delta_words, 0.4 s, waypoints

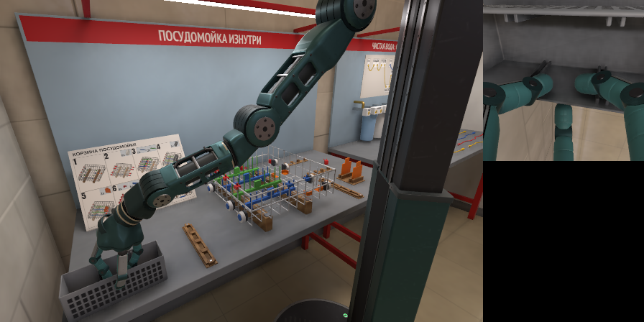R -306 433 424, -20 97 -13, 98 21 4, 26, tips 0 -21 153, 19 11 152, -18 11 152. Base. Camera 505, -1 34 94, 100 4 0

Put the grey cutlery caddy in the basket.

R right 0 tipaway 0 close 11t500507500i495497500m505497500 B500500500
